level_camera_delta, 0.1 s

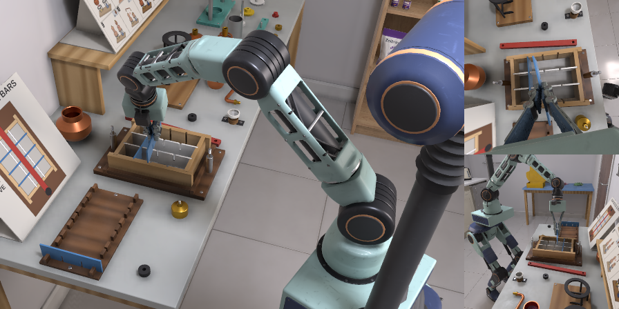R -156 913 1090, 5 93 37, 99 0 -12, 3. Base. Camera 1807, 4 67 74, 100 -6 0

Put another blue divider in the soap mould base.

R512509521501516500497
